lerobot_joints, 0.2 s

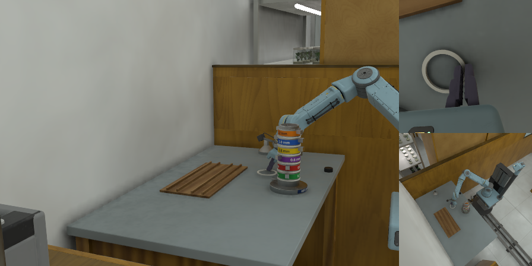R joints 55 59 60 104 107 -44 59, 634 -156 18, 43 -1 -90, 0 -100 1, 4. Torso joints 427. Base. Camera 182 1540 505, 40 -90 -19, -91 -40 -2
{"j1.pos": 55.1, "j2.pos": 59.1, "j3.pos": 60.0, "j4.pos": 103.7, "j5.pos": 106.8, "j6.pos": -43.6, "j7.pos": 58.8, "grip.pos": 6, "t1.pos": 427.1, "forward.pos": 0.0, "left.pos": 0.0, "turn_left.pos": 0.0}

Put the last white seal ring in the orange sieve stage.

{"j1.pos": 55.9, "j2.pos": 57.3, "j3.pos": 62.0, "j4.pos": 103.7, "j5.pos": 110.5, "j6.pos": -45.1, "j7.pos": 57.0, "grip.pos": 0, "t1.pos": 425.5, "forward.pos": 0.0, "left.pos": 0.1, "turn_left.pos": 0.0}
